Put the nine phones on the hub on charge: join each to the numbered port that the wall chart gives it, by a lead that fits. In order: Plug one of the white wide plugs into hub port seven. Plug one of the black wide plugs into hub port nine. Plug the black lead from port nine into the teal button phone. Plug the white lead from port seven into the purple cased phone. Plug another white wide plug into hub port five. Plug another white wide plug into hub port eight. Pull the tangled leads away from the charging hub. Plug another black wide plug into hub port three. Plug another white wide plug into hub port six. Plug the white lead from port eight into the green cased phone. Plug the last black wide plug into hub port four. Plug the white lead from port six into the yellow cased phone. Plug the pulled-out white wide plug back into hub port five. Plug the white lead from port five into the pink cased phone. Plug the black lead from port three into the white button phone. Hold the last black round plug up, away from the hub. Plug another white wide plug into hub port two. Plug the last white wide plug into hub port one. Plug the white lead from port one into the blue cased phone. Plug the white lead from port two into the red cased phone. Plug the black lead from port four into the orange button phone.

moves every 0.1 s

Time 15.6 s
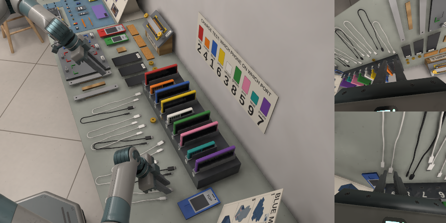C549 R500775394551586506489500599024e452710306 L431730512552585507485500599024e330671562

R497514500
hold
hold
R499500500
hold
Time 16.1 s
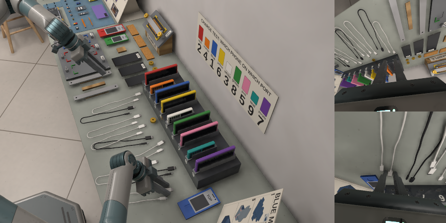C549 R500778394554584507489500599024e451713306 L431730512552585507485500599024e330671562

R499500500500500500475
hold
R499500500
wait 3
R499493501
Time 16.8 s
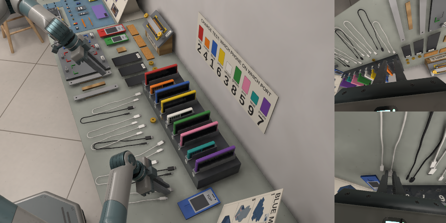C549 R500778394555584506489500599015e451713306 L431730512552585507485500599024e330671562

R499485502500499500500
R498474506500497500500
R497467511500495500500
R493466524500492501500
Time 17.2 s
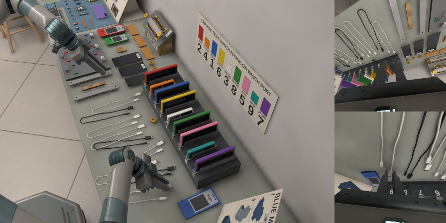C549 R499772395554584508486500599015e452710306 L431730512552585507485500599024e330671562

R491469538500489501500
R489479549499487501500
R488489556499486501500
R489499557500486500500
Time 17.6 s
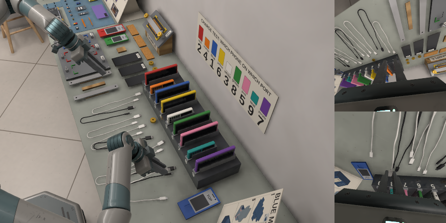C549 R497764410552584514473500596015e457707315 L431730512552585508485500599024e330671562

R491508555500487500500
R500517542501490500500
R510522529
R518520517
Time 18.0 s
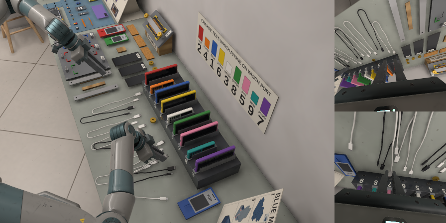C549 R496769426549585520461500592015e458710327 L431730513552585507485500599024e330671562

R521514512
R519507508
R515503506
R509500503
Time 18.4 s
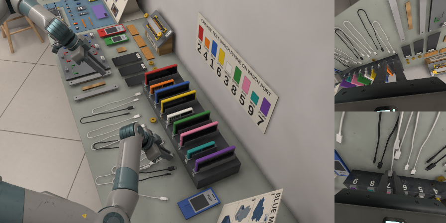C549 R503773429549585521461500592015e459711330 L431730513552585507485500599024e330671562

hold
hold
hold
hold
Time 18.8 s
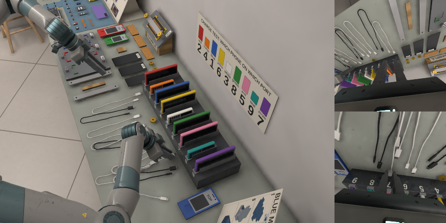C549 R504773430549584521461500592015e459711331 L431730513552585507485500599024e330671562

hold
hold
R502500501499499500500
R505500502
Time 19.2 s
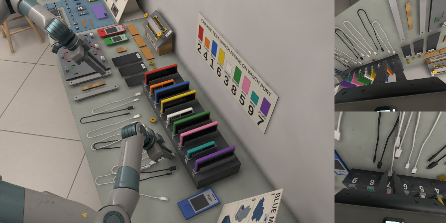C549 R504773430549584521460500592015e459711331 L431730513552585507485500599024e330671562

R506500503
R506499502
R505499502
R504499502
